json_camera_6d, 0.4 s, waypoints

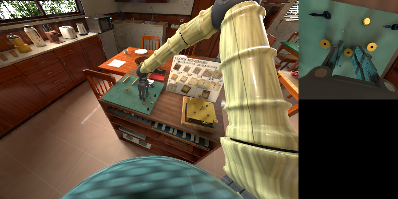R -45 -24 830, 0 71 71, -50 61 -61, 36. Base. Camera 606, 0 -70 -71
{"arm": {"position": [-0.045, -0.024, 0.830], "rotation": [0.865, 0.352, -0.357, -0.501, 0.611, -0.613], "gripper": 0.036}, "base": [0.000, 0.000, 0.000]}

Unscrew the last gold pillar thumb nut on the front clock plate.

{"arm": {"position": [-0.041, -0.040, 0.811], "rotation": [0.833, 0.389, -0.393, -0.553, 0.588, -0.591], "gripper": 0.036}, "base": [0.000, 0.000, 0.000]}
